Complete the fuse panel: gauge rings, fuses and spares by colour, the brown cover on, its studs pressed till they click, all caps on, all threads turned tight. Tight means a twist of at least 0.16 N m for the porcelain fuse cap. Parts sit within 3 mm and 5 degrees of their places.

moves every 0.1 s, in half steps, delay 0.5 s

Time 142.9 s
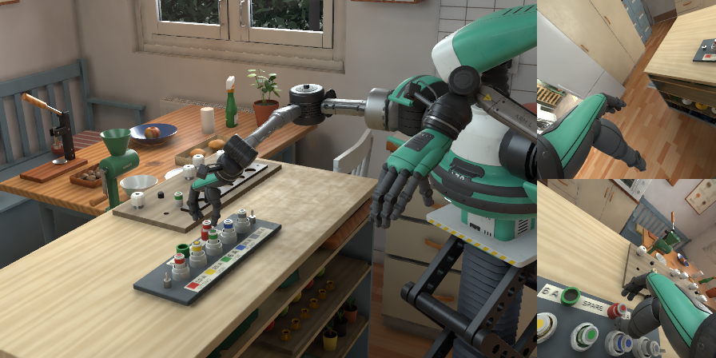C522 R459666604496600499424498565041t515519624i524575625m506574625r490540563l478540556e527614660 L556613490500600500585500552096t515512623i521394624m504394625r487393622l472396602e642600459

R459496586502486499500l500500501
R459500586502486499500
R459504586500488500500
R460508583500488500500
R464514572500486500500
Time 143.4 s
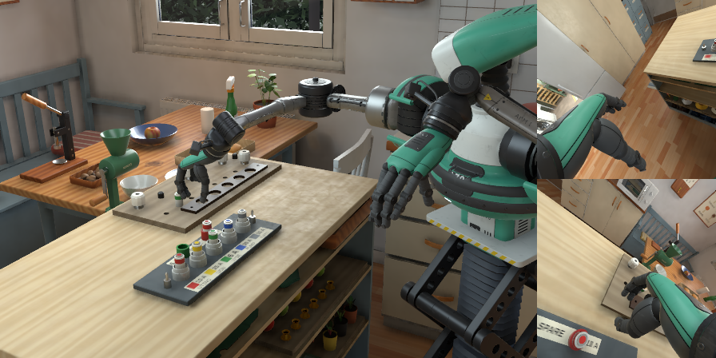C522 R450661622497600499417498556040t515519624i524574625m507574625r490541566l478540559e532613669 L556612490500600500585500552096t515512623i521394624m504394625r487393622l472396602e642600459

R472516559502486499500
R482518539502488499500
R488516521500492500500
R496510511
hold
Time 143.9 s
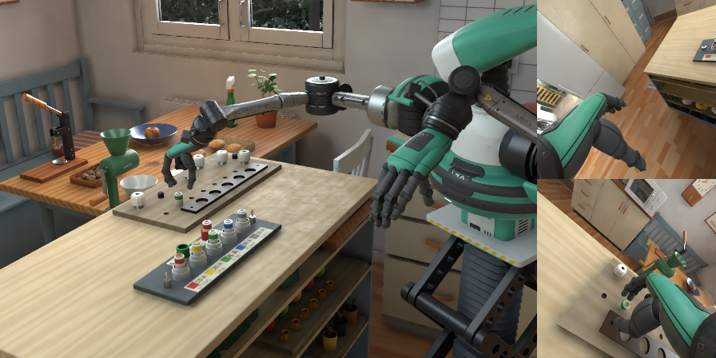C522 R439662645499600500410499544040t515519624i524574625m507574625r490541566l478540559e537613675 L556612490500600500585500552096t515512623i521394624m504394625r487393622l472396602e642600459

hold
hold
hold
R500500500500498500500
R500502497
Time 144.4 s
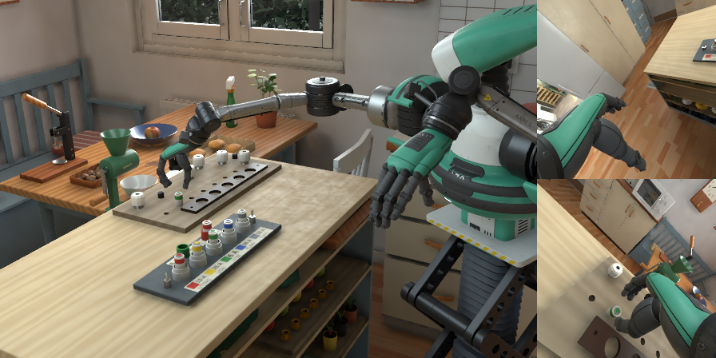C522 R435666653500600500407500537040t515519624i524574625m507574625r490541566l478540559e538614676 L556612490500600500585500552096t515512623i521394624m504394625r487393622l472396602e642600459

hold
hold
hold
R503518500t500505500i500495500m500495500
R506534501
R504534502i500495500m500495500
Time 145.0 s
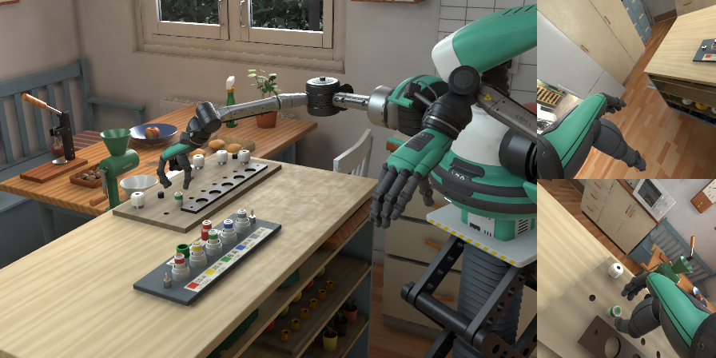C522 R435666652500600500407500536040t515519624i524574625m507574625r490541566l478540559e538614676 L556612490500600500585500552096t515512623i521394624m504394625r487393622l472396602e642600459

R503526500t500504500i500495500m500495500
R502514499i500495500m500495500
Rt500504500i500495500m500495500
Rt500504500i500495500m500495500
Rt500504500i500495500m500495500
Rt500504500i500495500m500495500
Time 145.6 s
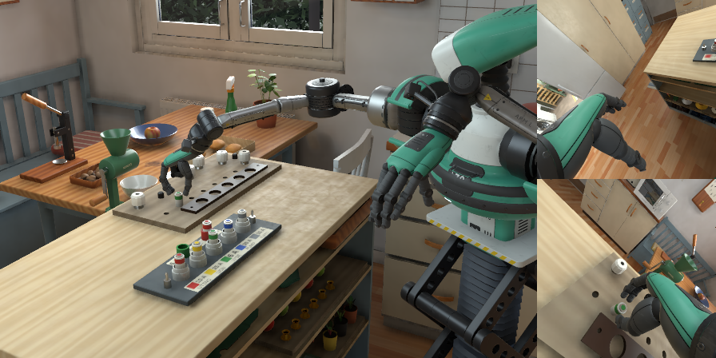C522 R436672652500600500407500536031t515524624i524570625m507569625r490541566l478540559e538615676 L556612490500600500585500552096t515512623i521394624m504394625r487393622l472396602e642600459

Rt500499500i500494500m500499500
R500498500t500502499i499499499m500498499
R500490500t500507498i499498499m500497498r500500499
R499478498t501511498i499498499m500496499r500500497l501500497
R502462489500496500500
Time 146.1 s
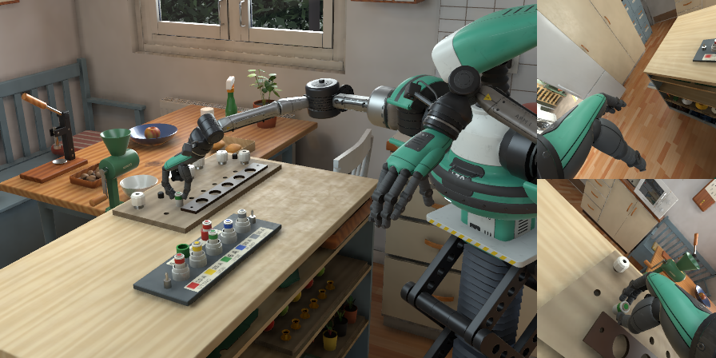C522 R436674652500600500407500536018t515529624i524562626m507562626r490541566l478540559e538615676 L556612490500600500585500552096t515512623i521394624m504394625r487393622l472396602e642600459

R505452476500490500500t500508498i499496498m499496498r500500497
R508452451500486500500r500500497l501501498
R510458427500486500500l501501498e490486490
R514466412500486500500i500496499r500500497l500500498
R515474406500486500500l500500498
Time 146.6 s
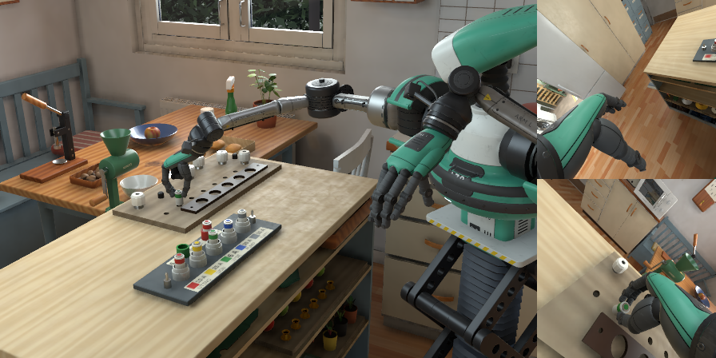C522 R436670652500600500407500536016t516530624i524560626m507561626r490540564l479540557e538615676 L556612490500600500585500552096t515512623i521394624m504394625r487393622l472396602e642600459

R515484404499484498500r500501497l500500498
R515488404499484498500
R515492404500486500500i499497499r500501498l500501498
R517494402500486500500
R517498402500484500500
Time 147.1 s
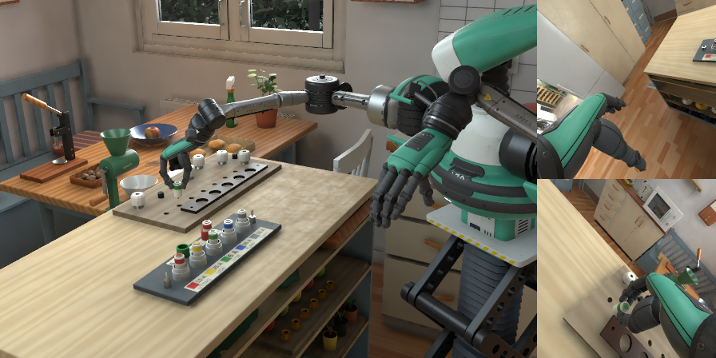C522 R438660637499600500403500525015t515530624i524560625m506560625r490540561l479540554e536612674 L556612490500600500585500552096t515512623i521394624m504394625r487393622l472396602e642600459

R515502404500484500500r500501499
R516506405499484498500e476494455
R514508409499486498500
R512512423498486501500
R511520442498484501500
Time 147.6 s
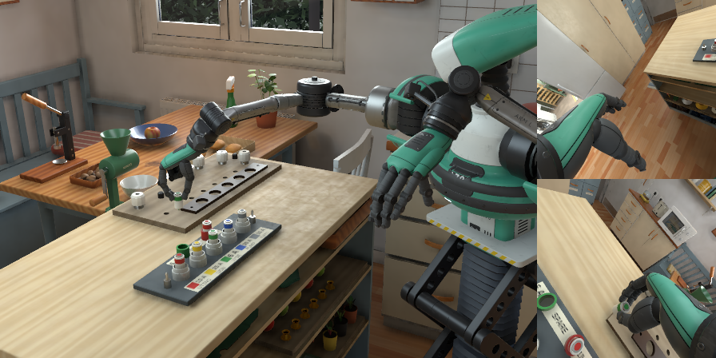C522 R442657611500600500401500512015t515530624i524559625m506560625r490541557l478541551e530612666 L556612490500600500585500552096t515512623i521394624m504394625r487393622l472396602e642600459

R506518465500488500500
R502516483500492500500
R502510493
hold
hold
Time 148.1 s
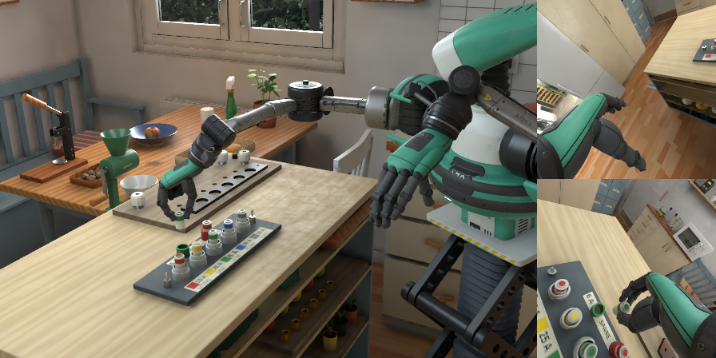C522 R446659586500600500400500497015t515530624i524559625m506560625r490542557l478541551e524612654 L556613490500600500585500552096t515512623i521394624m504394625r487393622l472396602e642600460

hold
hold
hold
R500498503
hold
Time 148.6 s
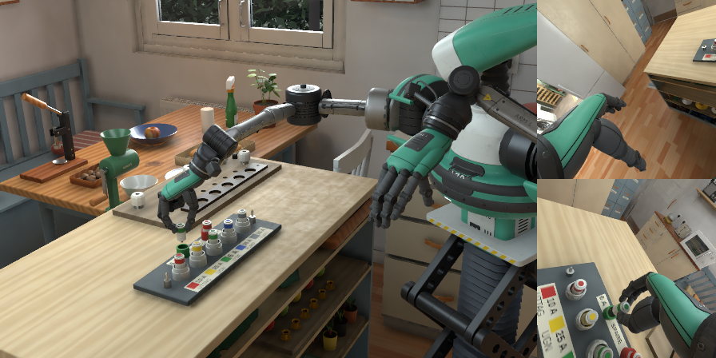C522 R447662580500600500400500490015t515530624i524559625m506560625r490542557l478541551e523613652 L556612490500600500585500552096t515512623i521394624m504394625r487393622l472396602e642600459

hold
Rt499508498
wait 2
R503504498
R503510498
R503514498
R502512499
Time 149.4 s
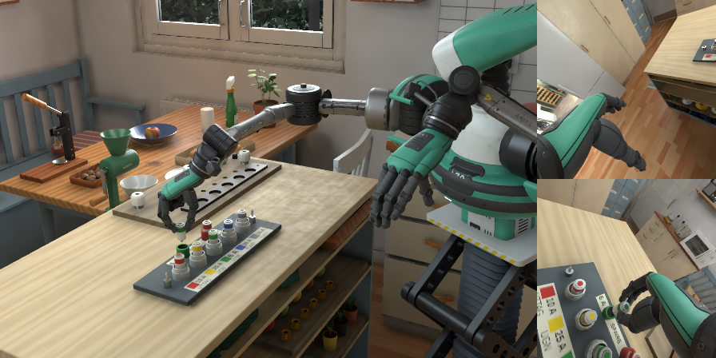C522 R447662581500600500400500490015t515530624i524559625m506561625r490542557l478541551e523613652 L556612490500600500585500552096t515512623i521394624m504394625r487393622l472396602e642600459

R500514500
R500516500
R501518502
R501518502
R500516500
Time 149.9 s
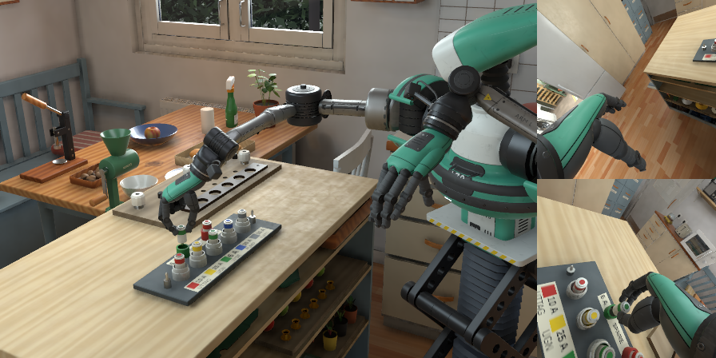C522 R448664580500600500400500490015t515530624i524559625m506561625r490542557l478541551e523613652 L556612490500600500585500552096t515512623i521394624m504394625r487393622l472396602e642600459

R500514500
hold
R500502500
hold
hold
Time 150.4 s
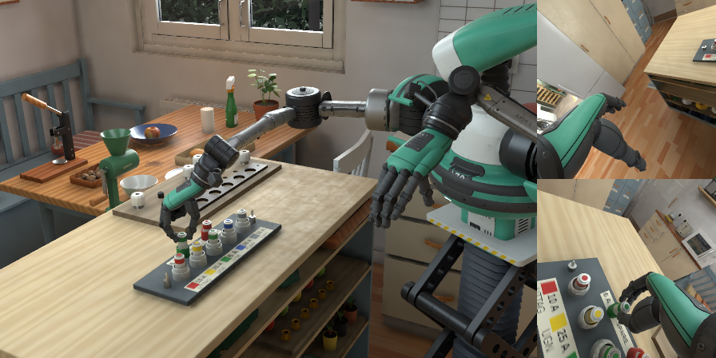C522 R448669580500600500400500490015t515530624i524559625m506561625r490542557l478541551e523615652 L556612490500600500585500552096t515512623i521394624m504394625r487393622l472396602e642600459

R501500502t500506499m500497499
R501502502t500502500i500499500m500499500
Rt500499500i500501500m500501500
Ri500502500m500501500
Rt500498500i500502500m500502500
Rt500498500i500503500m500503500
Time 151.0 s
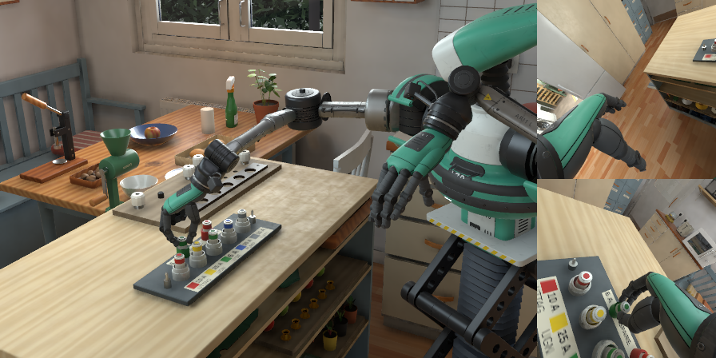C522 R448671580500600500400500490015t515530624i524559625m506561625r490542557l478541551e523616652 L556612490500600500585500552096t515512623i521394624m504394625r487393622l472396602e642600459

Rt500495500i500507500m500507500r500499501l500499501
R500496500t500491500i500512500m500511500r500500503l501498503
R500480500t501493500r500499503l501498505
R502464506500502500500r500499507l500499504
R507460532500508500500
R513464563500514500500l500500502
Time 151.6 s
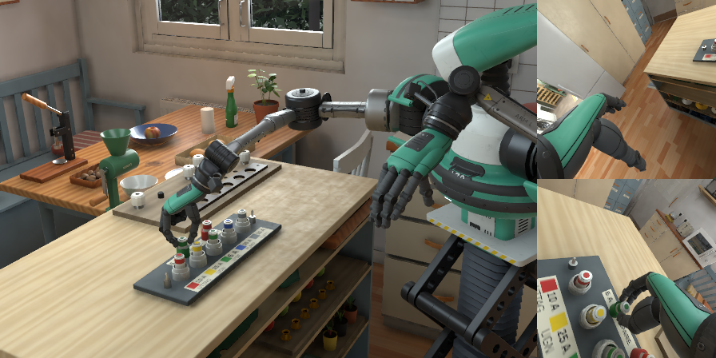C522 R448671580500600500400500490020t514528624i524562625m506563625r490542557l478541551e523616652 L556612490500600500585500552096t515512623i521394624m504394625r487393622l472396602e642600459

R517474590500516500500r500500502
R520482603500516500500l501500502
R522486609500516500500
R522490609502516499500l500500502
R523492608500516497500
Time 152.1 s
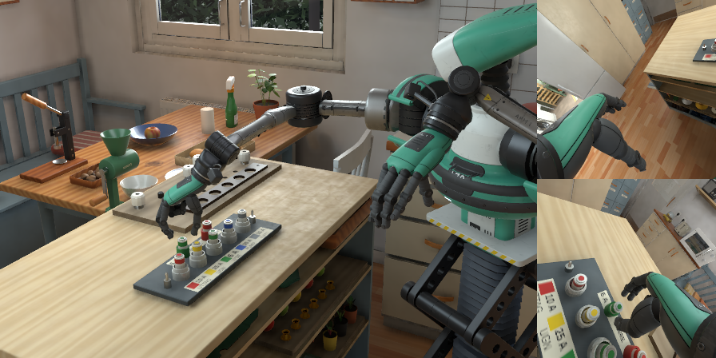C522 R448665583500600500400500493040t515520624i524574625m506574626r490540564l478539556e524614654 L556613490500600500585500552096t515512623i521394624m504394625r487393622l472396602e642600459

R523494608500516497500
R522496609500516500500
R522498609500518500500
R522500609502518499500
R521502607502516499500e556504538
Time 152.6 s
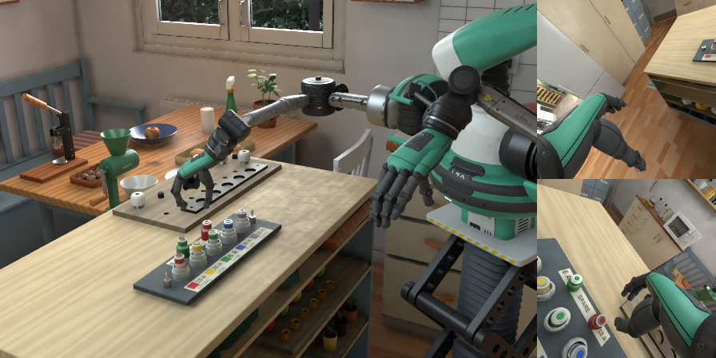C522 R454661611499600500400499508040t515519624i524574625m506574626r490540566l479539559e535613673 L556612490500600500585500552096t515512623i521394624m504394625r487393622l472396602e642600459

R521502607500516500500e558508537
R522504609500516500500e557508530
R522506609500516500500
R522512606502516499500
R520512593502518499500
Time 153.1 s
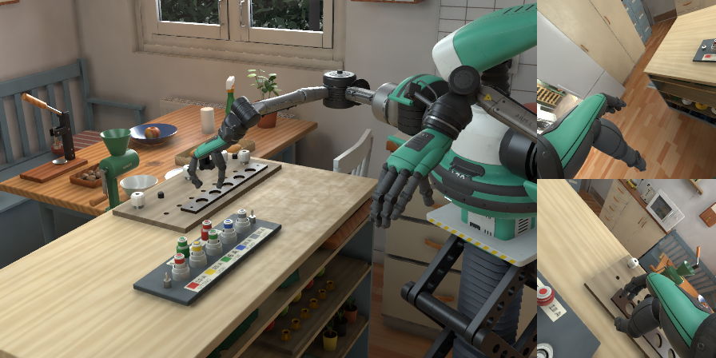C522 R460660640500600500403500524040t515519624i524574625m506574626r490540566l478539560e552612688 L556612490500600500585500552096t515512623i521394624m504394625r487393622l472396602e642600459

R515512574500516500500
R510514553500514500500
R507514532500512500500
R504510515
hold
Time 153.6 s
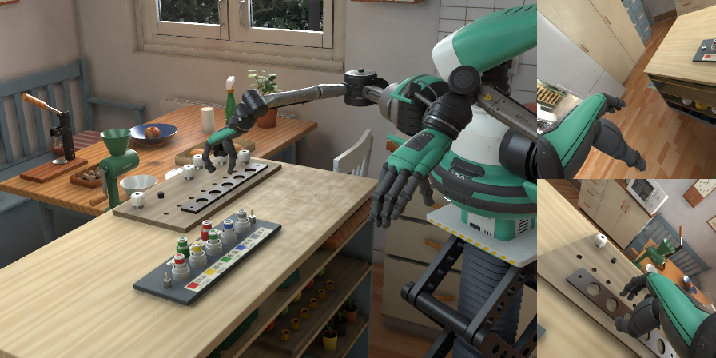C522 R466662670500600500408500539040t515519624i524574625m506574626r490540566l478539560e567613695 L556612490500600500585500552096t515512623i521394624m504394625r487393622l472396602e642600459

hold
R500498500
R500500500t500497500i500503500m500503500
R498508501t500492500i500509500m500508500
R498516501502502499500t500487500i500513500m500513500
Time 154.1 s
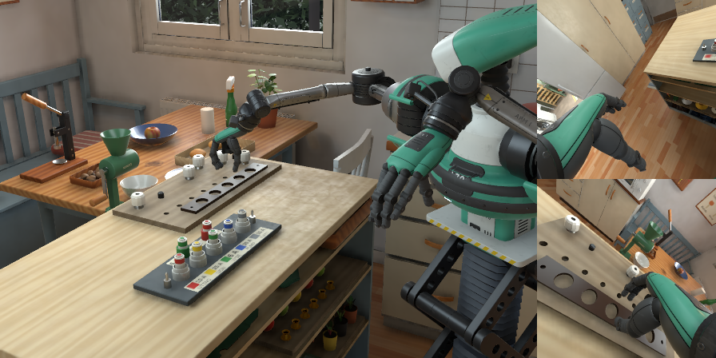C522 R468666683500600499413500549040t515519624i524574625m506574626r490540566l478539560e572613697 L556612490500600500585500552096t515512623i521394624m504394625r487393622l472396602e642600459

R497524500
R497528500500502500500e497508500
R500530500
R500530500
R503532500
R502528499
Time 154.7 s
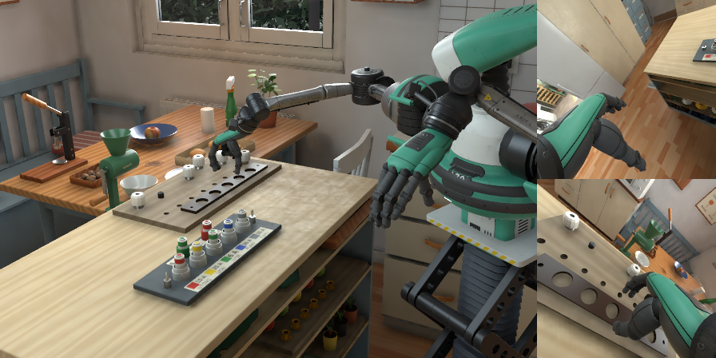C522 R468668683500600500413500550060t515510625i524585625m506585626r490540566l478539560e571612697 L556612490500600500585500552096t515512623i521394624m504394625r487393622l472396602e642600459

R500522500
R500516500
hold
R500502500
Rm501500500
